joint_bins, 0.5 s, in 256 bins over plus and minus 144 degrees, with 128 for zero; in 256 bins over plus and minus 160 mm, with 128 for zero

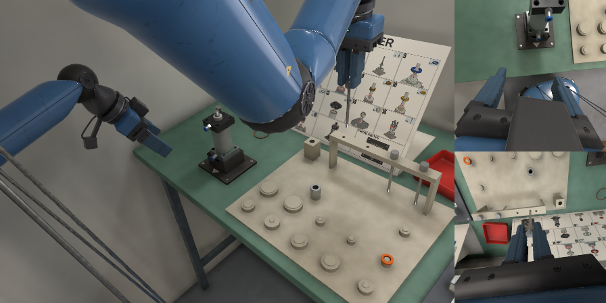R joints -8 30 81 0 -111 12, 599 -142 1071, 0 0 -100, 6 100 0, 14. L joints 11 -29 121 18 -67 -37, 354 205 954, 46 -20 -86, -39 -92 0, 80. Torso joints 845. Base. Camera -8 -416 1431, 53 58 -61, 64 -75 -15

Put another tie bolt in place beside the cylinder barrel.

122 128 129 128 127 96 23 128 128 128 128 128 128 217 128 128 128 128
